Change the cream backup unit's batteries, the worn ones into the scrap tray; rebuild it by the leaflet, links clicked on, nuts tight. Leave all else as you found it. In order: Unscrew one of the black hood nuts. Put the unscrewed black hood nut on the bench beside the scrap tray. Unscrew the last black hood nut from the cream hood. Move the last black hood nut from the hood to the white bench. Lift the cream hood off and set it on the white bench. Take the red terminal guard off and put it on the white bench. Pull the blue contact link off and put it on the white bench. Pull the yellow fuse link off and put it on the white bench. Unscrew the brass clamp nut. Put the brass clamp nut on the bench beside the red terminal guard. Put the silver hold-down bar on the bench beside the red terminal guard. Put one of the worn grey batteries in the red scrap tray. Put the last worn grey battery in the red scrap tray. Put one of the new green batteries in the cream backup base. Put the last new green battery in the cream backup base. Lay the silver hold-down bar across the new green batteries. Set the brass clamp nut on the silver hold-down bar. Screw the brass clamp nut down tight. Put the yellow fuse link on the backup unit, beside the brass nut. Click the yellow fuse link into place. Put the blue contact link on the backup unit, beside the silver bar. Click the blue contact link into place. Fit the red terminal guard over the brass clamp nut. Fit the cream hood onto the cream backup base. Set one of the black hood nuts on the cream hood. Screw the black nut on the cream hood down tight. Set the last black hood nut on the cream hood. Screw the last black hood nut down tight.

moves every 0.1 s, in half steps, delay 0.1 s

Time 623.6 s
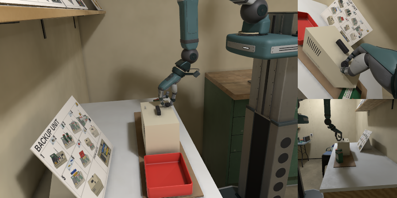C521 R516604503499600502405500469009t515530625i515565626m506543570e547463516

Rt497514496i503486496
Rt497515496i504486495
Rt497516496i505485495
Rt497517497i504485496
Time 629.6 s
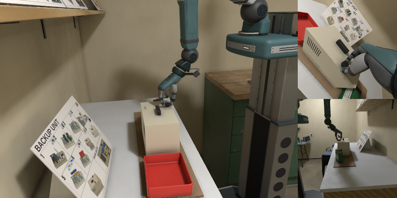C521 R516604503499600502405500469008t514530625i515564626m506543570e547463516

Rt497516496i505486495
Rt497517497i504485496
Rt498518497i503485496
Rt500518497i501484496
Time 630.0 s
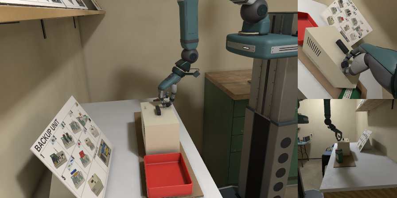C521 R516604503499600502405500469006t507532625i522563626m506543570e547463516

hold
Rt496503500i503497500
Rt494500499i504499499
Rt494499499i505501499
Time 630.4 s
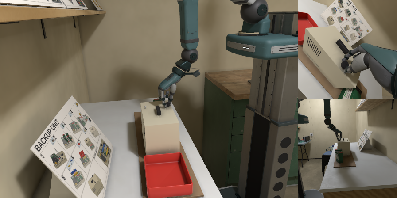C521 R516604503499600502405500469002t501535625i528561626m506543570e547463516

Rt498497500i501503500
Rt506493500i495507500
Rt513492500i487508500
Rt516493500i486506500
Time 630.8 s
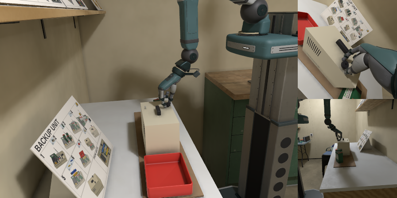C521 R516604503499600502405500469008t502532625i527566626m506543570e547463516

Rt511498500i490501500
Rt506506499i497493499
Rt502514497i500486497
Rt501516497i502484497
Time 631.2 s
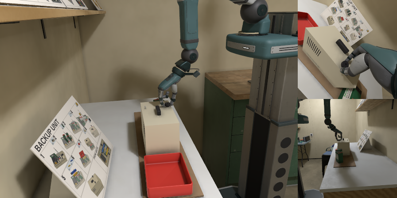C521 R516604503499600502405500469010t515530625i515566625m506543570e547463516

Rt498514497i502486497
Rt498514496
Rt497514496i503486496
Rt497515496i504486495
Rt497516496i505485495
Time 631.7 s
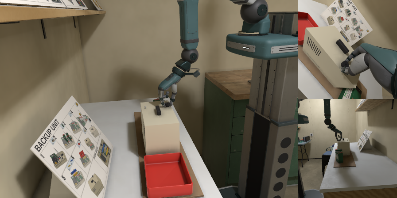C521 R516604503499600502405500469008t513531625i516565626m506543570e547463516

Rt497517497i504485496
Rt499518497i503484496
Rt501518497
Ri499484495
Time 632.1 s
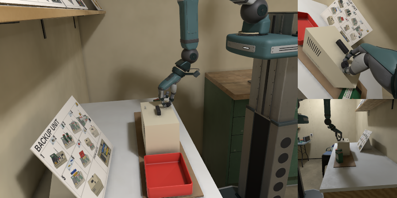C521 R516604503499600502405500469004t506533625i524562626m506543570e547463516

Rt495501500i503499500
Rt494499500i505501500
Rt496498500i503502500
Rt502494500i497506500
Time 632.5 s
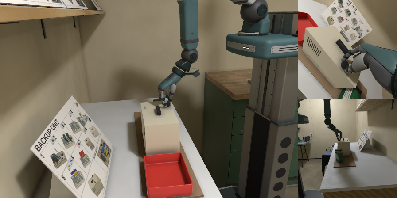C521 R516604503499600502405500469002t500535625i529561626m506543570e547463516

Rt510493500i490508500
Rt515492500i485507500
Rt513496499i488503499
Rt508503499i494496499
